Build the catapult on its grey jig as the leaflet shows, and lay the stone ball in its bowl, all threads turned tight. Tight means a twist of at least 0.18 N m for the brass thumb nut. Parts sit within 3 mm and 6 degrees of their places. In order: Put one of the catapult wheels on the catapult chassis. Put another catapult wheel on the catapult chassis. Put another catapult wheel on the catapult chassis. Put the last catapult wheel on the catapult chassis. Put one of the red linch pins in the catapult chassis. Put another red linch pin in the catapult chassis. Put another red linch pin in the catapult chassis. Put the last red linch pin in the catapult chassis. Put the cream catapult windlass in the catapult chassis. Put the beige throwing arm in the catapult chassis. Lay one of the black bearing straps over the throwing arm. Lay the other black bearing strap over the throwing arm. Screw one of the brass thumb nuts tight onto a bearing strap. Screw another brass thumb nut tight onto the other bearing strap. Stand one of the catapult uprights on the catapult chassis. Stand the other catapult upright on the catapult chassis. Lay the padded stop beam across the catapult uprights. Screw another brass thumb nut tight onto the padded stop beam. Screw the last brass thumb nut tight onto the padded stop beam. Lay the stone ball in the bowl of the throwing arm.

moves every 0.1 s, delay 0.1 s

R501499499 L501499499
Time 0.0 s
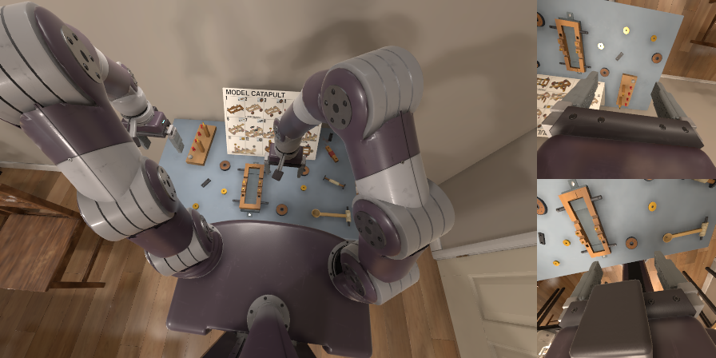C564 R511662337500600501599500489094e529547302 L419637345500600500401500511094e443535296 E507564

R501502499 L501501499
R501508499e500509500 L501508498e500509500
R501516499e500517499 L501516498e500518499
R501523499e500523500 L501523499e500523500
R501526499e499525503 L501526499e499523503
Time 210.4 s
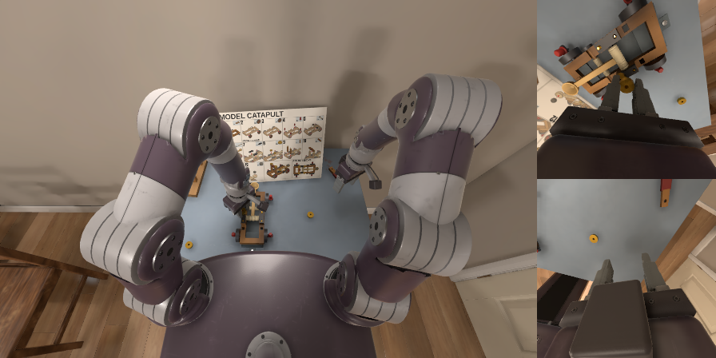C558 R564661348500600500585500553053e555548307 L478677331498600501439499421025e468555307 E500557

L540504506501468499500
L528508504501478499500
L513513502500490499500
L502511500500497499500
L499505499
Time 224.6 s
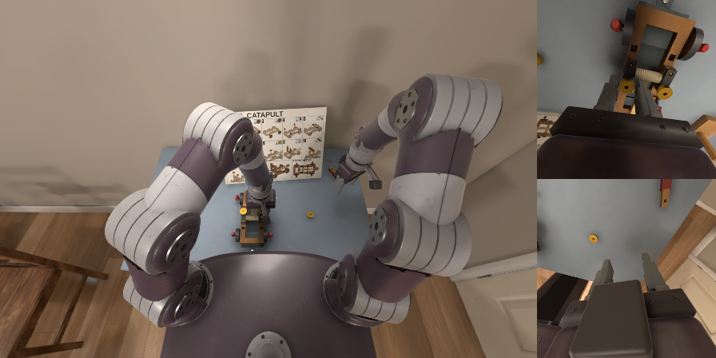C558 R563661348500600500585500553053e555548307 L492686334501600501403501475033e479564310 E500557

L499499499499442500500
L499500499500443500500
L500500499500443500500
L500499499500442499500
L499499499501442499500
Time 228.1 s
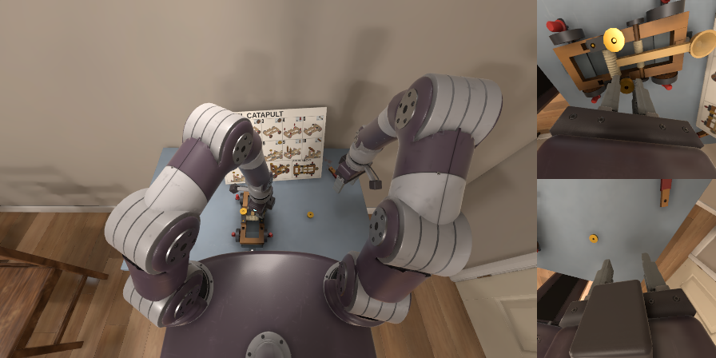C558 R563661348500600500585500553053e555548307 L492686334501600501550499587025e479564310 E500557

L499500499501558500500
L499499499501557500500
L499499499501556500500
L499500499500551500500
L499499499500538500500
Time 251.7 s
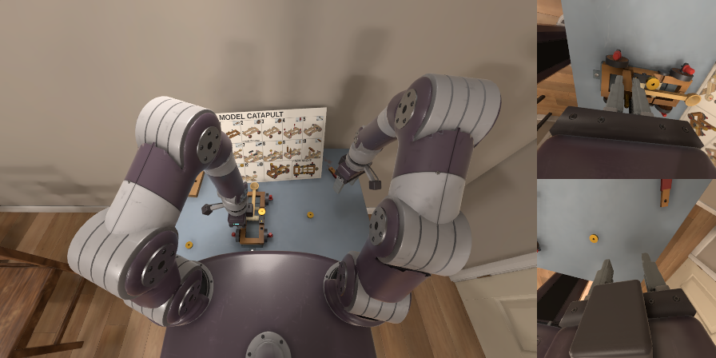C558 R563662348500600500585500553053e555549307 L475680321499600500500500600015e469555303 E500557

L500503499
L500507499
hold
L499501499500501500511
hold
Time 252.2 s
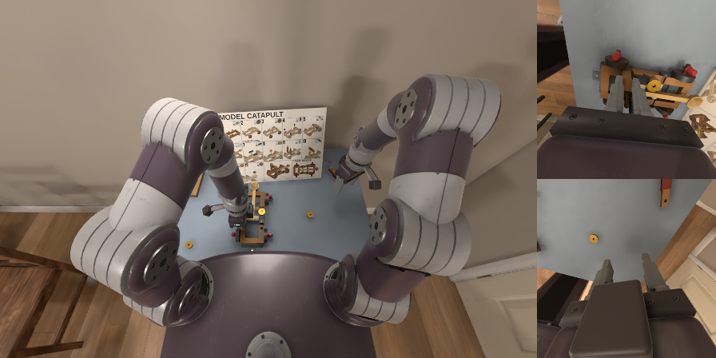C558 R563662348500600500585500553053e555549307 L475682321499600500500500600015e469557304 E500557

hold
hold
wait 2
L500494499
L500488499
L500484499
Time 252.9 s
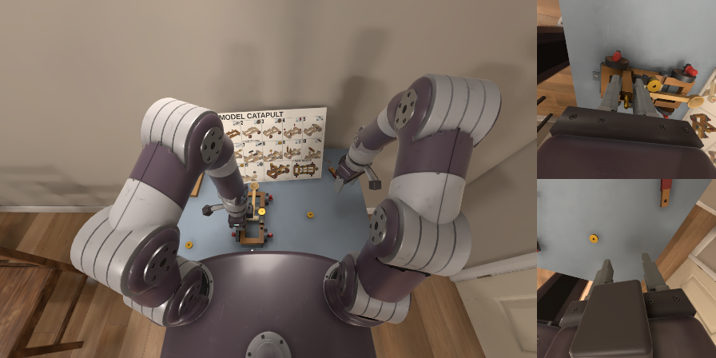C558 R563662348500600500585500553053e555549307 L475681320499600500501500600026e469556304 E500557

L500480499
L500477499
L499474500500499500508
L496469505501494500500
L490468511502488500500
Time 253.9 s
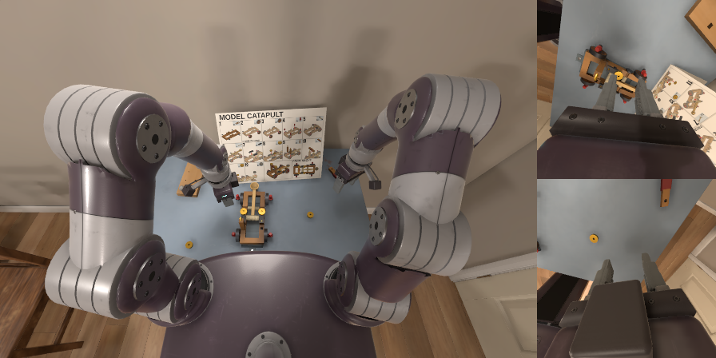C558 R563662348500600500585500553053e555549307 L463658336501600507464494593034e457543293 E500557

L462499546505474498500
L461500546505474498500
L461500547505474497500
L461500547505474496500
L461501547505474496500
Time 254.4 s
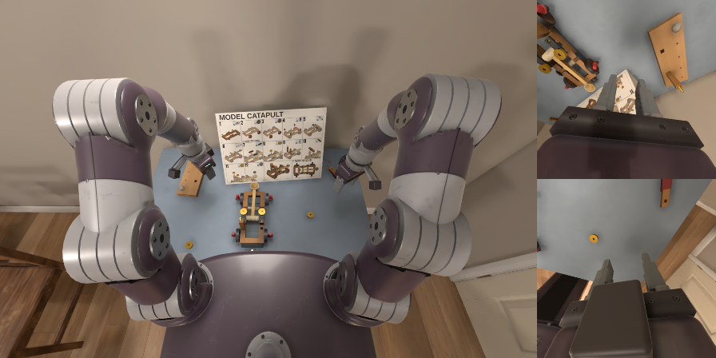C558 R563662348500600500585500553053e555549307 L443658361502599515425492565034e447549306 E500557

L462505546505472495500
L464511545505471495500
L473523541505474495500
L484533537505478495500
L492531535504486497500
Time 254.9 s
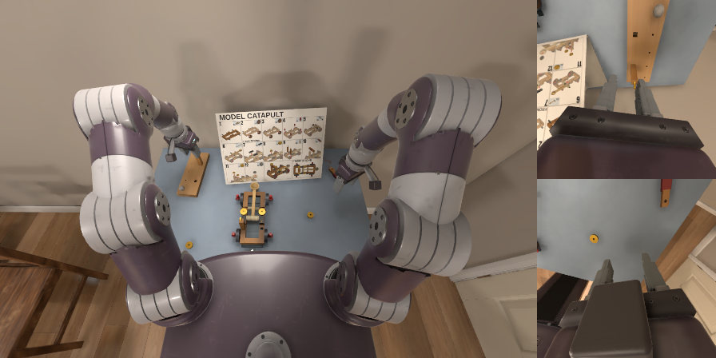C558 R564662348500600500585500553053e556548307 L424663385502597522402497521034e437562320 E500557

L498523531502494499500
L500517518
L500514506
L500508500
hold
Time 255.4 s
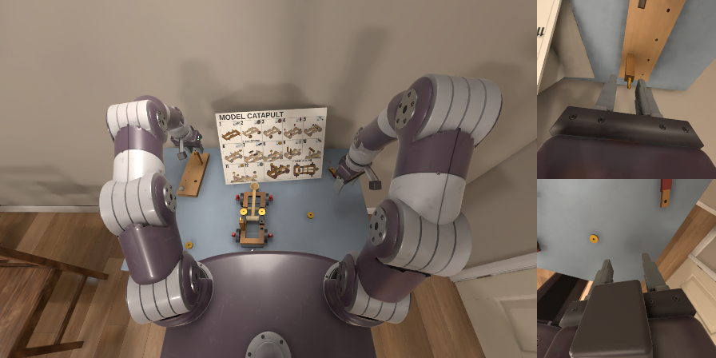C558 R564662347500600500585500553053e555548306 L422676397502597525400500508034e435577329 E500557

hold
hold
L499504498501500500500
L497508498
L497512498
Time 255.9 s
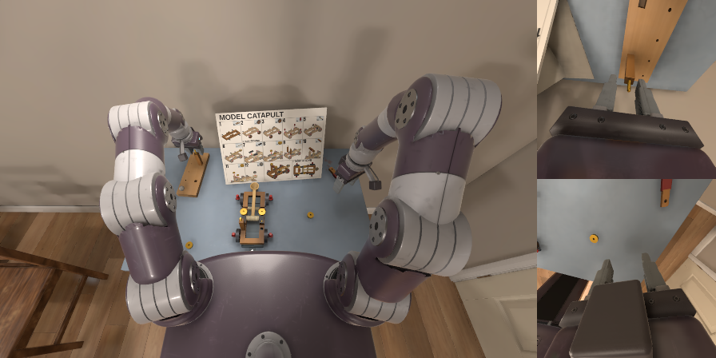C558 R564662348500600500585500553053e555548307 L422677397502596526400500508034e435577330 E500557

L498513498501501501500
L499512499
L500509499500500500500
hold
hold
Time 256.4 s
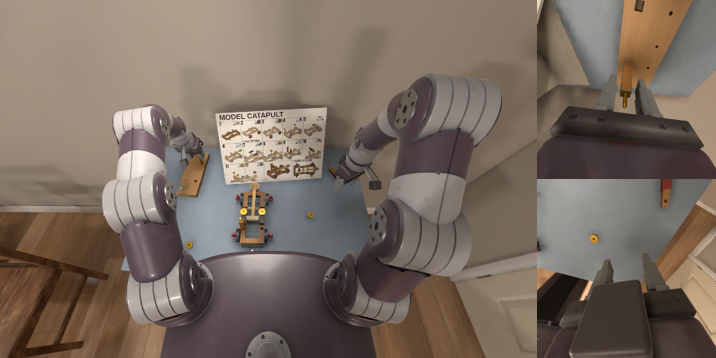C558 R564662348500600500585500553053e556548307 L421684397502596527400499509034e434582331 E500557

L501499499501500500466
hold
L500499499500500500500
hold
hold
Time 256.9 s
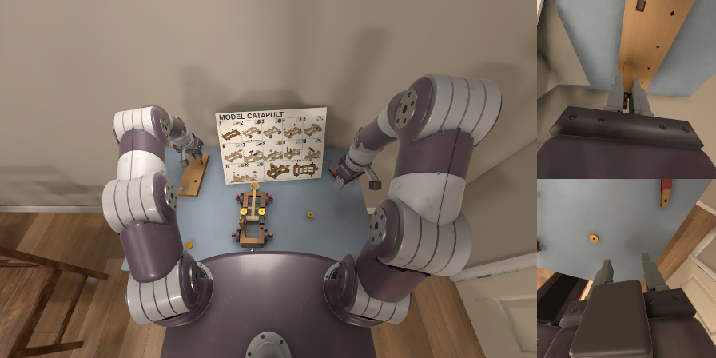C558 R563662348500600500585500553053e555548307 L421684397502596527400500509015e434582331 E500557

hold
L500496499
L500491499
L500486499
L500483497
L500482489
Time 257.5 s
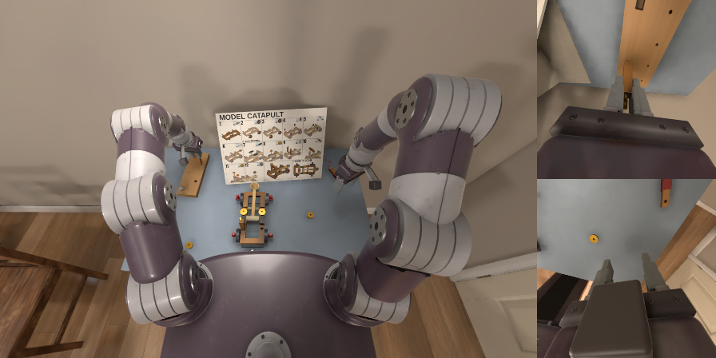C558 R564662347500600500585500553053e556548307 L421681397502596527400500509015e434579330 E500557

L500482480500501500500
L501476469499505500500
L505469460497510501500
L516464460496518502500
L528464465496524502500
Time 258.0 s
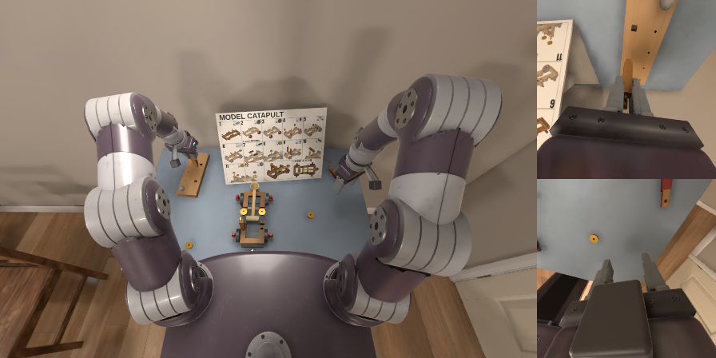C558 R564662347500600500585500553053e556548307 L422669384503596526401499516015e435565321 E500557

L539475464496526501500
L545488460496525500500
L547496457497524500500
L548498456497523500500
L548499456497523499500
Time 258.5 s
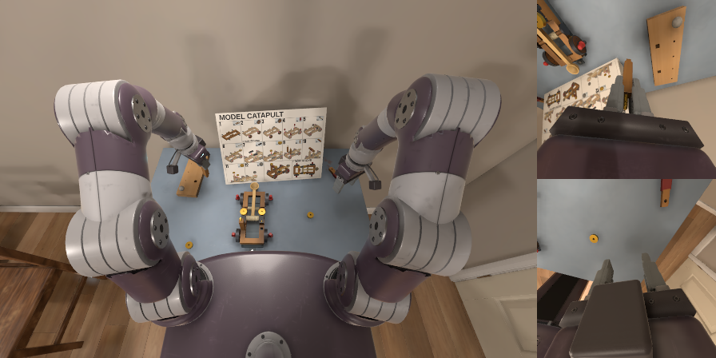C558 R563662348500600500585500553053e555549307 L442658365510598518418497557015e445551307 E500557

L548500456498523498500
L547500456498523498500
L547499456499523498500
L548500456499524498500
L547502457499524497500
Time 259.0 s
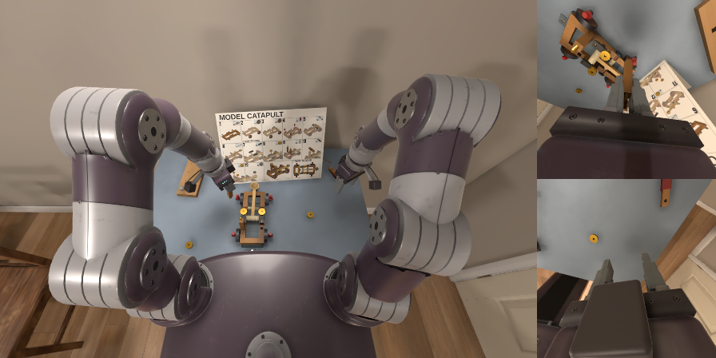C558 R563662348500600500585500553053e555549307 L468658342516598510448499586015e455545295 E500557

L545508458499525496500
L543516460500526495500
L531528471500523495500
L518535483501518496500
L508529491501511497500
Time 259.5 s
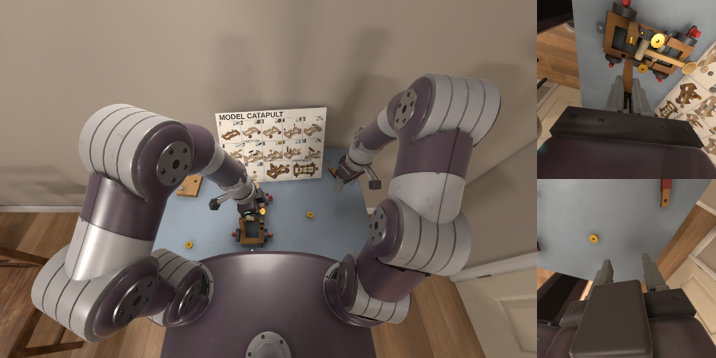C558 R563662348500600500585500553053e555549308 L491666323523597501491501600015e464549291 E500557

L502519496
L500509499
hold
hold
L500498498500500499500e499500500
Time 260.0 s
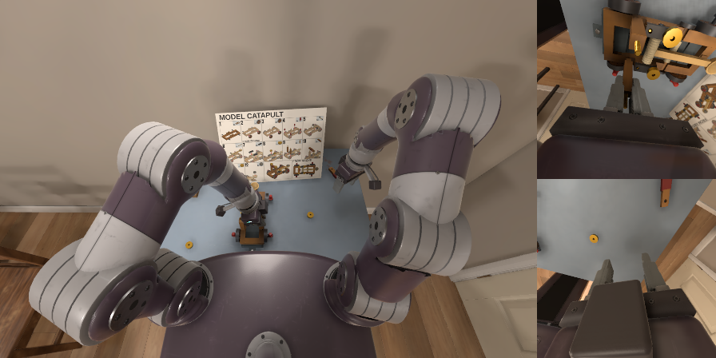C558 R563662348500600500585500553053e555549307 L493675321526597500500500600015e466557293 E500557

L500498498501500497500e498501498
L500500499e498502500
L500502499e501503503
L500503499e502503503
L499504499e501504503
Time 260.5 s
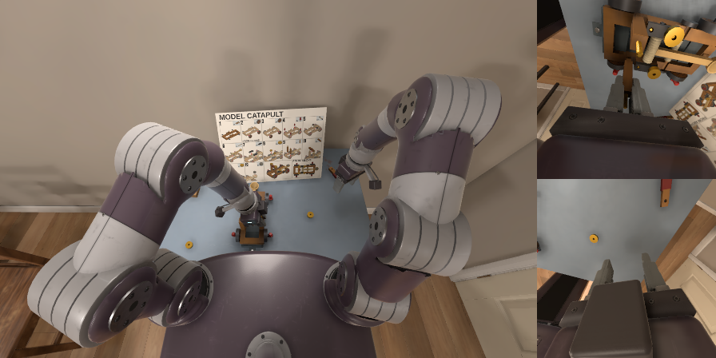C558 R563661348500600500585500553053e555548307 L494676320528596500500500600015e465557293 E500557

L499504499
L500503499
hold
L499500499
hold
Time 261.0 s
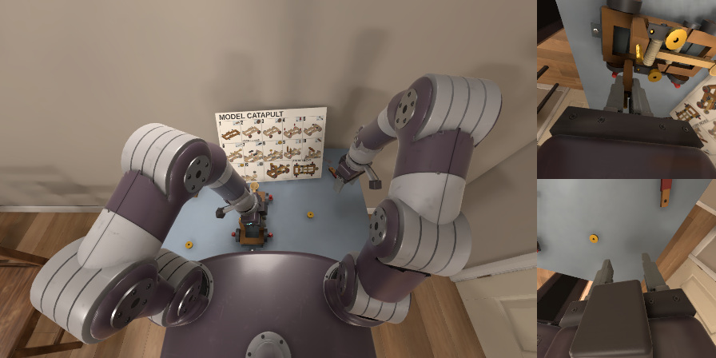C558 R563661348500600500585500553053e555548307 L493677320528596500500499600015e466559294 E500557

hold
L500503499
L500507499
L499505499
L499501499500500500511
hold
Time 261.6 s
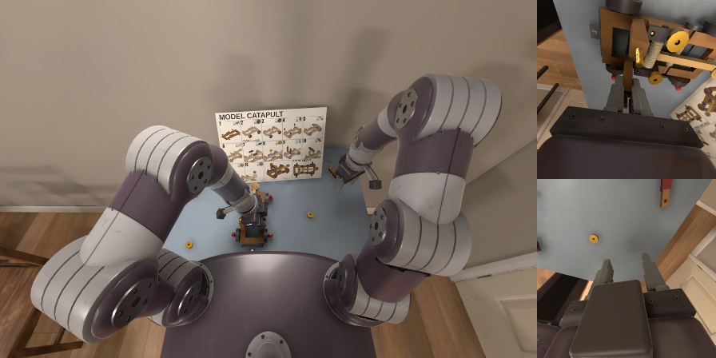C558 R563661348500600500585500553053e555548307 L493679320529596500500500600015e466560295 E500557

hold
hold
hold
hold
R501502504500500500485 L498494499
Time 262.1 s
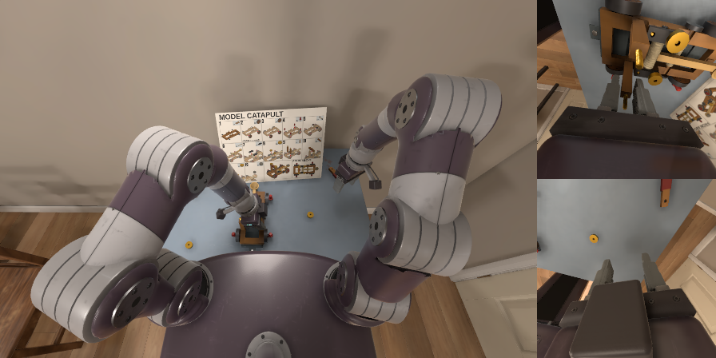C558 R563661348500600500585500553053e555548307 L493680320528596500500500600026e466561295 E500557

R502507511 L496489499
R505515521500501500500 L495484499
R508522531 L495481499
R510527539501502500500e504516516 L494477500e495479497
R511530545501502499500e504519513 L491476499e494477497
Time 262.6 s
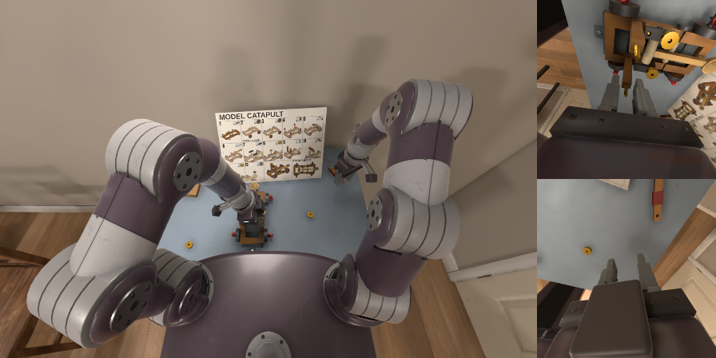C558 R566669359499600500585501552038e557556316 L491672320528596501500499600026e464555292 E500557

R512532548 L481478497500498501500
R511534547500501500500 L470482496501497501500
R509533538501502500500 L456488495501496503500
R507531529 L445493492501494505500
R504524516 L441496491501493506500
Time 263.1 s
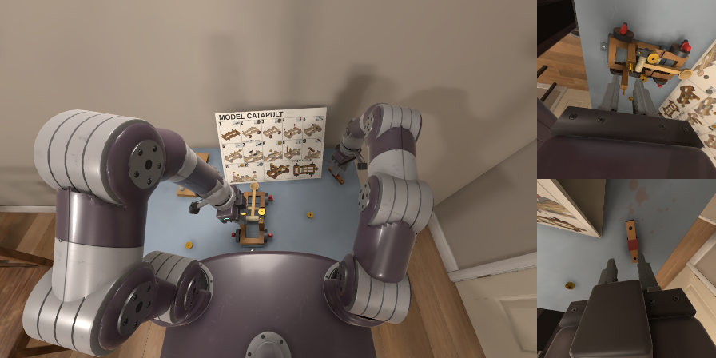C558 R572687382500600499587501550038e561580332 L475663319526596504495498600026e456546286 E500557

R501516505 L440498491501492506500
R499507500 L439500491500491507500
R499502499 L439501490499491508500
L439501491498492508500
L440501491497494508500
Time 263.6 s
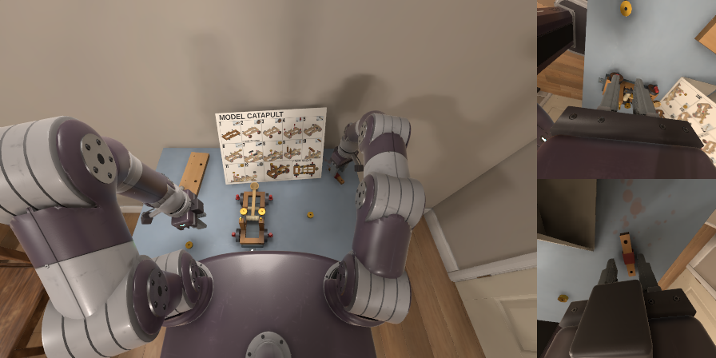C558 R573693385500600500587500550038e562588336 L443662314516598508480496598026e446543280 E500557

L439502490497496508500
L440501490496497508500
L445500491496499508500
L453501492496501507500
L466501493497501506500
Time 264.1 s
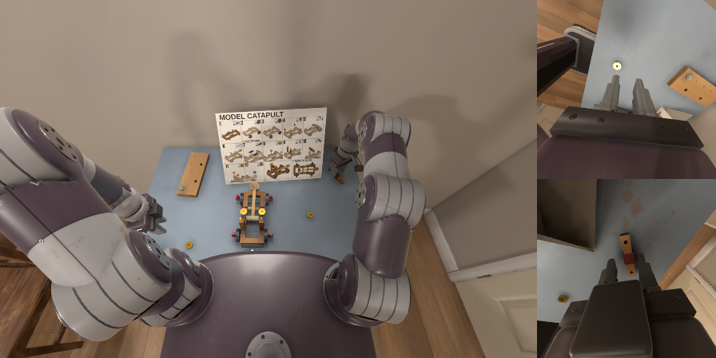C558 R573693385500600500587500550038e562588335 L413662309505600503475498597026e434544282 E500557

L479500496498501504500
L490499498
hold
hold
hold
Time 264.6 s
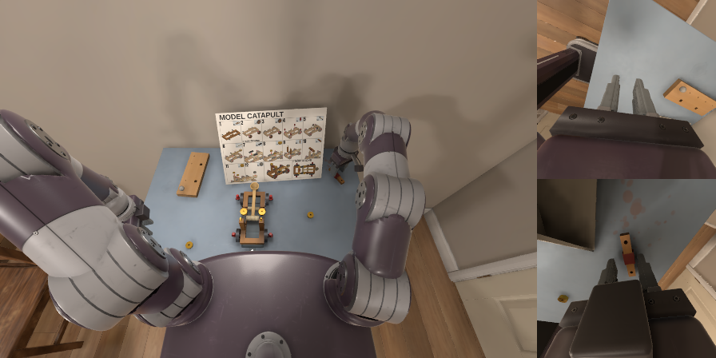C558 R573693385500600500587500550038e562588335 L405662308501600500477500597026e430545283 E500557

hold
R502503499
R504508498500501499500
R504512498
R502513499501500499500
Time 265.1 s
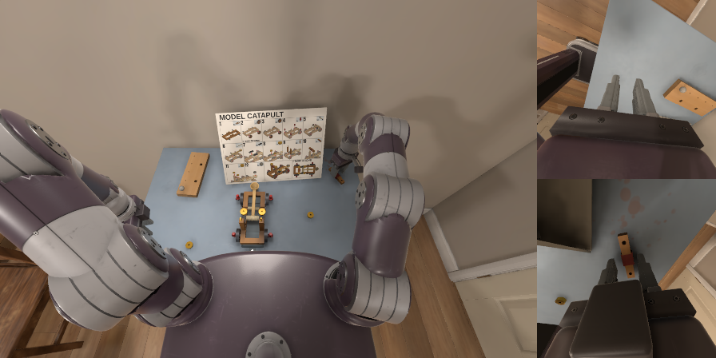C558 R574696385501600500587499549038e563590336 L405662308500600500477500597026e430545283 E500557

R501511499
R501509499
hold
hold
hold
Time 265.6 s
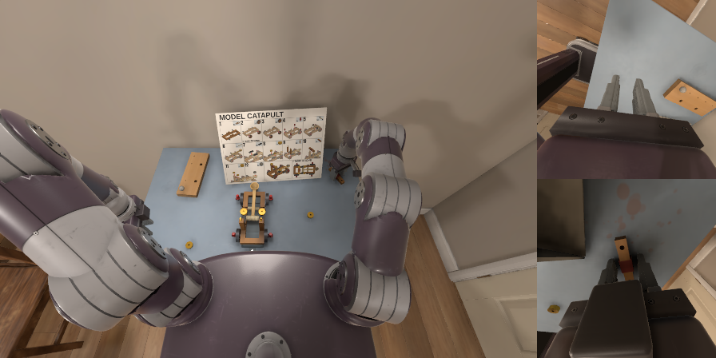C558 R574701385501600501587498549038e563594336 L405662308500600500477500597026e430545283 E500557

R500499499500500500462
hold
hold
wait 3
R500494499
R500488498
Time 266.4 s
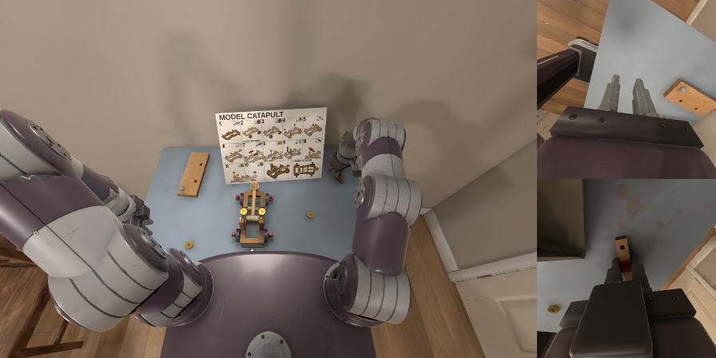C558 R574701385501600501587498549021e563594337 L405662308500600500477500597026e430545283 E500557

R500483493
R500480485
R496475473500498500500
R491470463499495500500
R483462462499491500500
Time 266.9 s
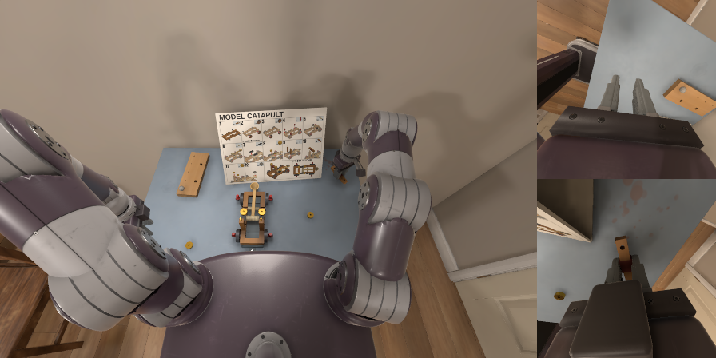C558 R574692378502600502586498550021e562583332 L405662308500600500477500597026e430545283 E500557

R476456468499488501500
R469455474498485501500
R464457477498484501500
R459464476498483500500 L500499499
R454473474498483501500
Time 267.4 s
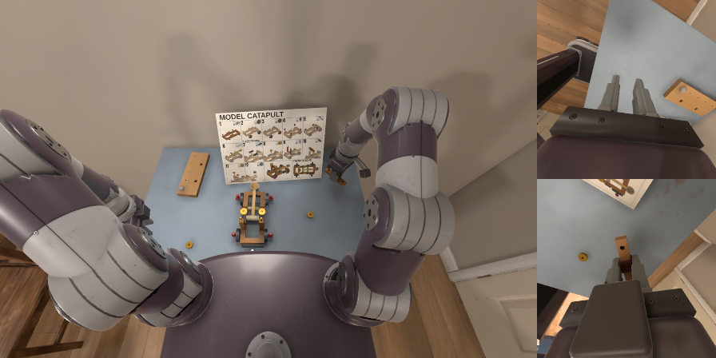C558 R560670363501600502573498569021e554559318 L405662308500600500477500597026e430545284 E500557

R450483472499483501500
R449492471499484501500
R448498470499484501500
R447502470499484501500
R447504470499485501500
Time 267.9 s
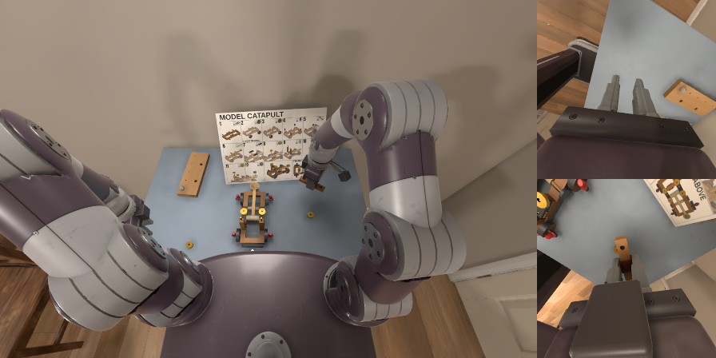C558 R534662348502600501548498588021e540549306 L405662308500600500477500597026e430545284 E500557

R448503470499485502500
R448501470499484502500
R447499470499484501500
R447496471499485501500
R449494472499485502500
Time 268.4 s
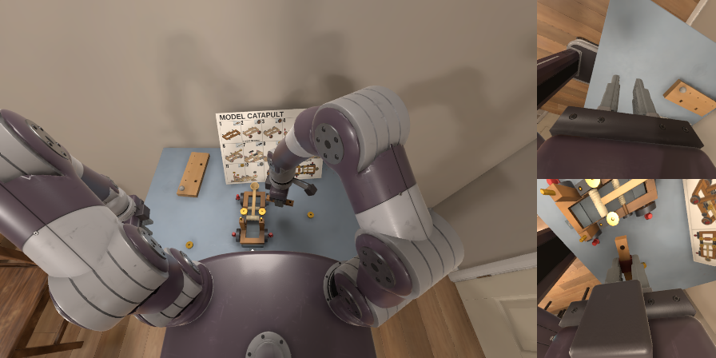C558 R505663332502600501521498598021e525549298 L405662308500600500477500597026e431545284 E500557

R454496474499486502500
R462499478499489501500
R477505487499493501500
R492510495
R499508499
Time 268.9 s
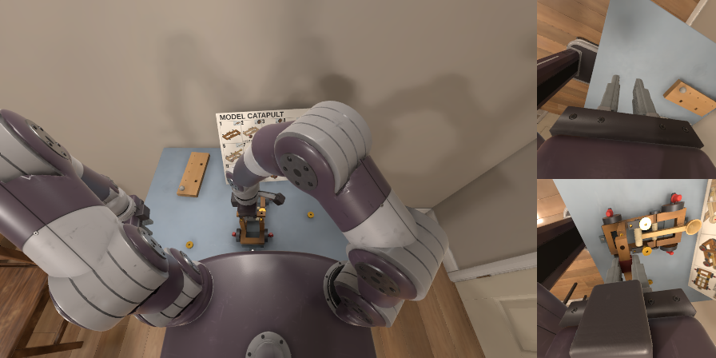C558 R484663321501600501500499600021e515550293 L405662308500600500477500597026e431545284 E500557

hold
hold
hold
R501501499
R502502499499501500500
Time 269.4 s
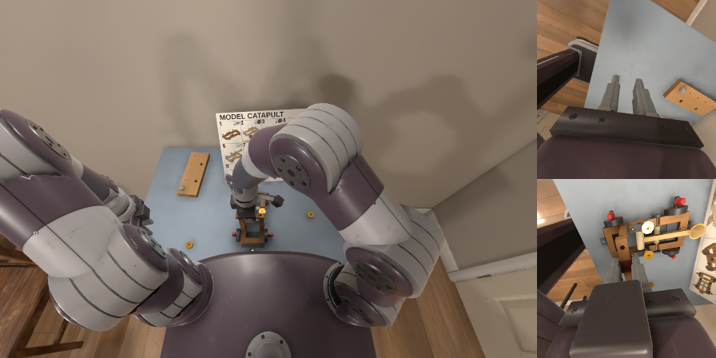C558 R483665320500600500499500600021e513551293 L405662308501600500477500597026e431545284 E500557

R503503499
R502504500
R501504499
R501505499
R501508499
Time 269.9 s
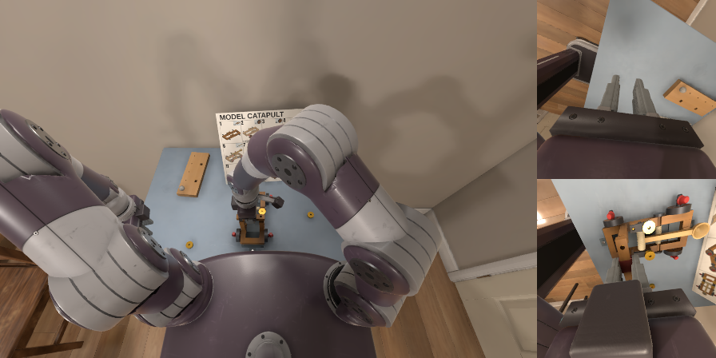C558 R484667320500600499500501600021e513552294 L405662308501600500477500597026e431545284 E500557

R501510500
R501509500
R501508500
R501505499
hold
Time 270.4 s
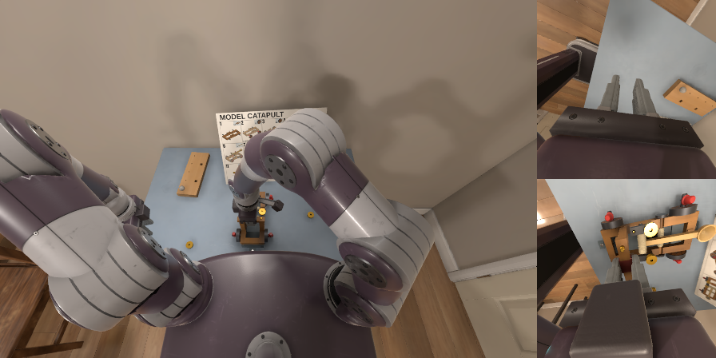C558 R484672320500600499500501600021e510555297 L405662308500600500477500597026e431545284 E500557

hold
hold
R501500499500500500511
hold
hold
hold
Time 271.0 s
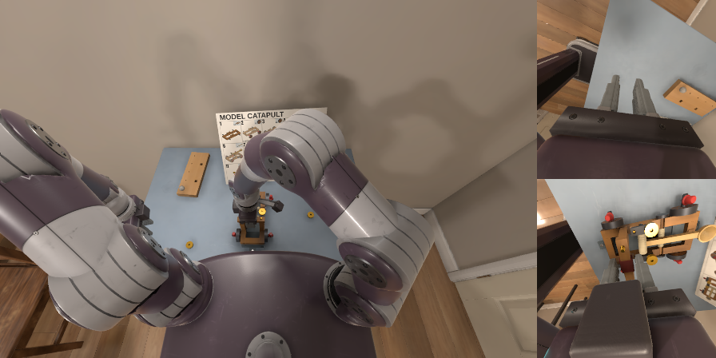C558 R484672320500600499500501600032e510555297 L405662308501600500477500597026e431545284 E500557

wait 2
R501495500
R501490500
R501486500
R502484500500499500509
R509484502500496500500
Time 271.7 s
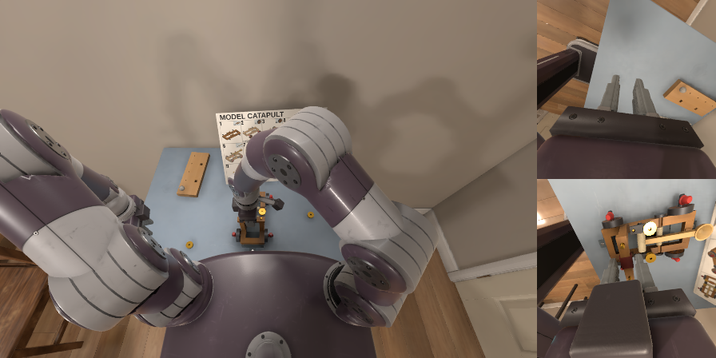C558 R484669320500600500500500600032e512553295 L405662308501600500477500597026e431545284 E500557

R519487504500492500500
R533492508500485500500
R546497512500479500500
R553497515500476500500
R555495516500474500500
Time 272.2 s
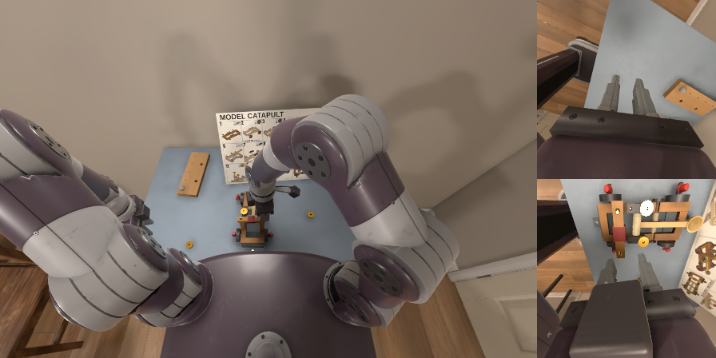C558 R497663324499600500479500598041e522548295 L405662308501600500477500597026e431545284 E500557

R554498515501473499500
R554505515501471499500
R551518513501470499500
R545531512501470499500
R537541511501471499500
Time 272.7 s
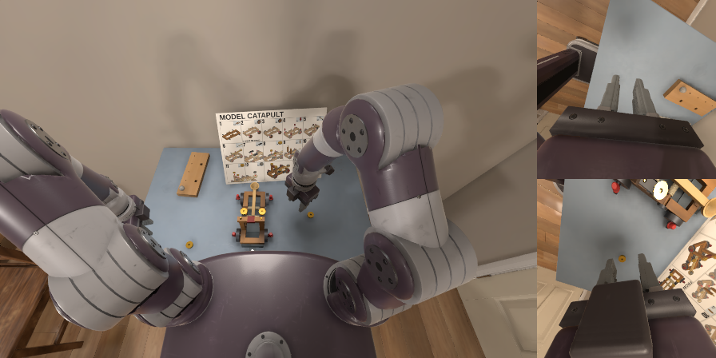C558 R525666333499600500433499574041e536548301 L405662308501600500477500597026e430545284 E500557

R530546508501473499500
R522545505501479499500
R515540503501485499500
R508528501
R502517499501498500500
